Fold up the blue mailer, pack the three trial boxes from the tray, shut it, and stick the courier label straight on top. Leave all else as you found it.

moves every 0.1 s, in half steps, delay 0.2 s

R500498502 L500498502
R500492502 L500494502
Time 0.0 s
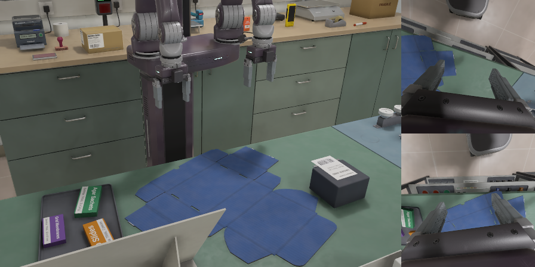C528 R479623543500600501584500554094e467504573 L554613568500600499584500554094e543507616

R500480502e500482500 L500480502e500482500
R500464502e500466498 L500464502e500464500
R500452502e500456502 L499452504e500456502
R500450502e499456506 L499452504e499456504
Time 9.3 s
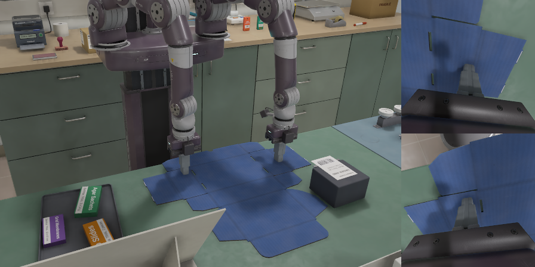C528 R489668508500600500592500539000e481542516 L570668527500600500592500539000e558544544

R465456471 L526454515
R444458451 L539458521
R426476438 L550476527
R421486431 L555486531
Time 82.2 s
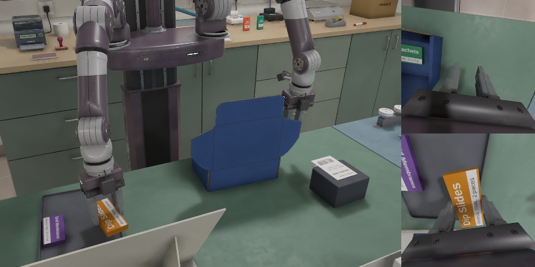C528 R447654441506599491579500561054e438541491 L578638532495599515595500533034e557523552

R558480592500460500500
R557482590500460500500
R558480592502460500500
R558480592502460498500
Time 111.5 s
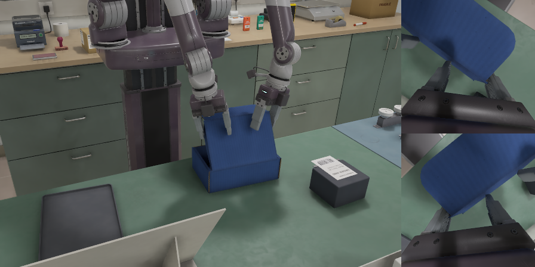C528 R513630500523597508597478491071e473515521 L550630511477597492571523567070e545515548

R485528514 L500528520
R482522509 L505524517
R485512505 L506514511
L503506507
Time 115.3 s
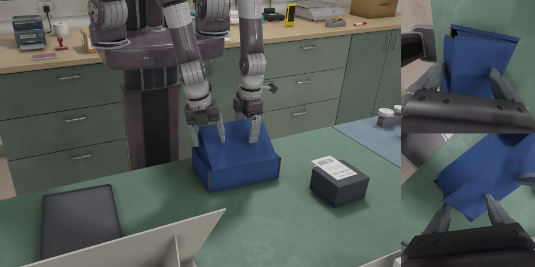C528 R510638503523597508597478491070e473520521 L539638517498600506532506406092e531517542

R458470476494492509500
R439468468491486515500
R455480478494490511500
R483492491
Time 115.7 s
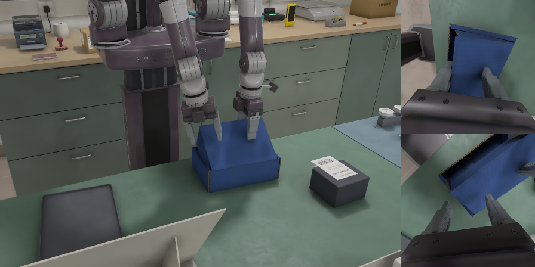C528 R503633499519598506598482495070e470514519 L539636516499600503533503406058e531516543

R496498499 L499506506
hold
R498500502500500502500 L497508508502500500500
R491500494497496508500 L496520511492500497500
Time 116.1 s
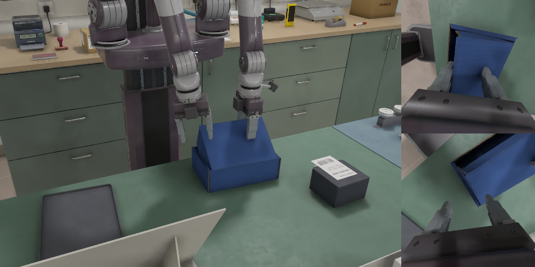C528 R499631497515599505599485498070e469513519 L539636516499600503533503405058e531516543

R482500489496490511500 L493532515481500494500
R476502485496488513500 L493542517473500493500
R477502483493490515500e502502498 L495542517475500493500e502530490
R486500489 L497530514489500496500e503522484
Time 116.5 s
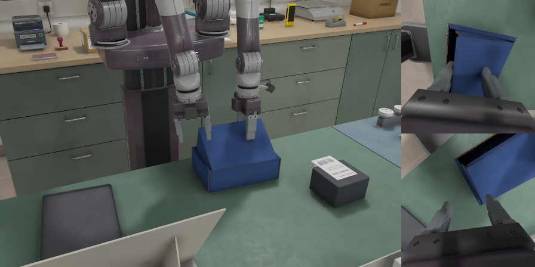C528 R497631495509600503600491503070e470513518 L538640518503599489532488406057e530518545

R494498497497498504500
hold
L497510506508500503500
hold
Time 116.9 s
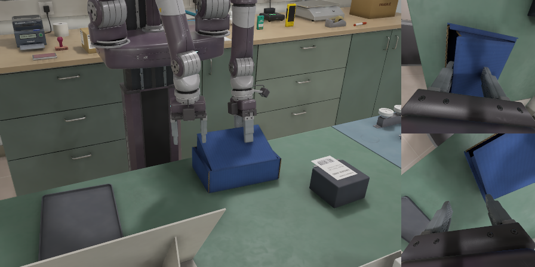C528 R494631493503600501600497507070e470513518 L538644519507597477532476408057e531519544

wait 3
R502500500
hold
R502500502
hold
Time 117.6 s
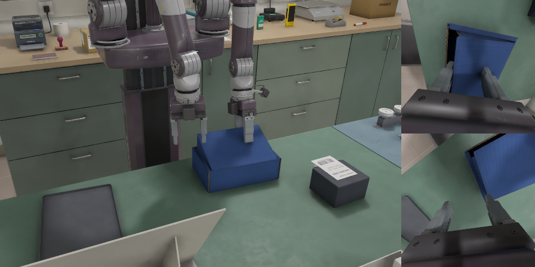C528 R494632493503600501600497507070e470513518 L538644519507597476531475408057e531520544

hold
hold
R494500497500500502500 L496512509519500506519
R491500496499500504500 L494518511531502510500
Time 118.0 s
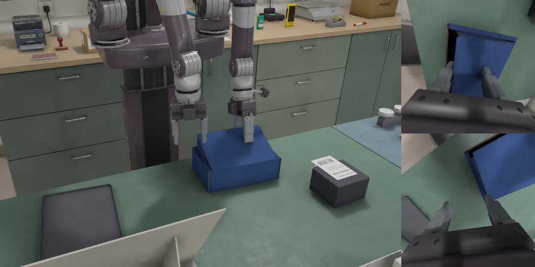C528 R495632493503600501600497507070e470513518 L538644519507597476531475408057e531520544

R491498496499502504500 L495520505532502512500
R491498496499502504500 L499516508531500510500
R492498499 L499516508519500506500
L497516508508500501500
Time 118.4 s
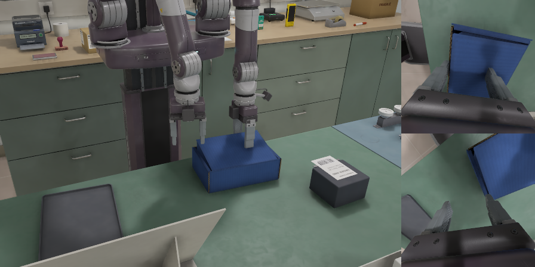C528 R493632492500600500600500506070e470513518 L538647520501600496532496405076e532522540

L497516506
L499514506
L499510506
hold
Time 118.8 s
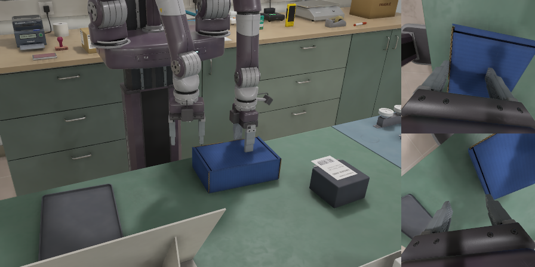C528 R492632492500600500600500506070e470513518 L537650520500600499532499405076e532525538

hold
L499492506
L502472502
L521444488
L535432476
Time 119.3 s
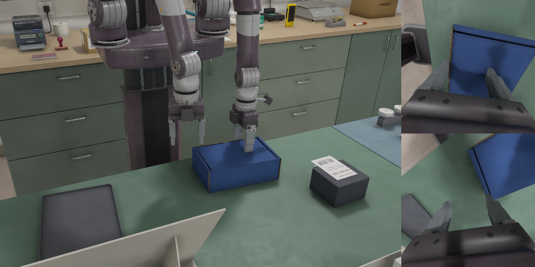C528 R492632492500600500600500506070e470514518 L538648521500600500532500405076e532523539

L526454482
L509484494
hold
hold
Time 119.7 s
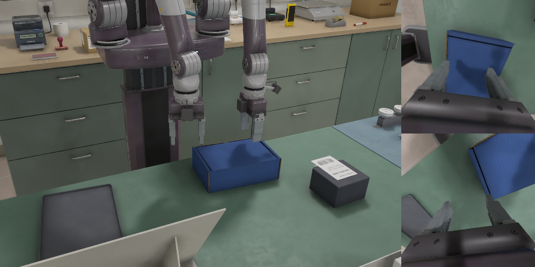C528 R492632492500600500600500506070e470513518 L543638517500600500532500405076e534516542

hold
hold
hold
hold
hold
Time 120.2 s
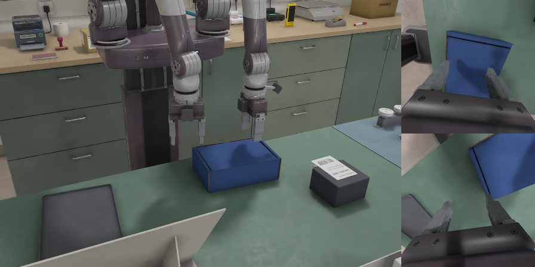C528 R492632492500600500600500506070e470513518 L543638517500600500532500405076e534516542

B497503505
B488510519
L499498506 B477520537
B470526549
B468528551
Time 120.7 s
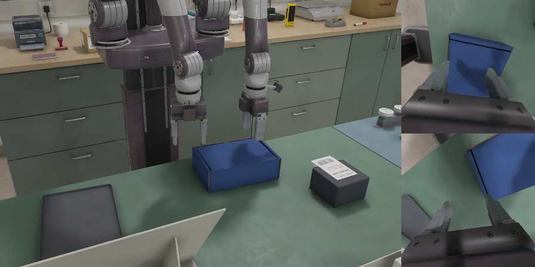C528 R497632496500600501599499510070e476513525 L547638523501600501535500406076e539516553

B472524544
B483515528
hold
hold
